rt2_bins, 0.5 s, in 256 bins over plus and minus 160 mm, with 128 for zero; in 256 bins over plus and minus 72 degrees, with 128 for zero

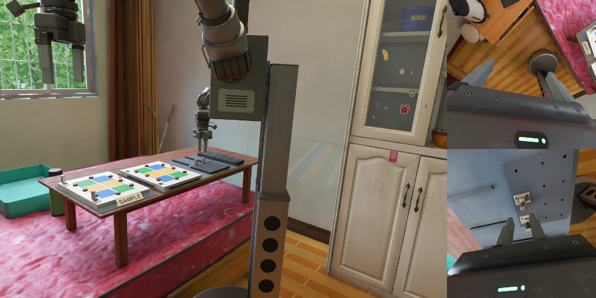R 228 -574 897, 0 0 -100, -81 59 0, 32. L 419 506 1312, 0 0 -100, 0 -100 0, 110. Base. Camera 45 1178 1337, 3 -97 -24, -100 -4 5

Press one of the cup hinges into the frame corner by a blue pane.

0 121 124 115 128 128 128 181 128 128 128 128 128 128 0 128 128 128
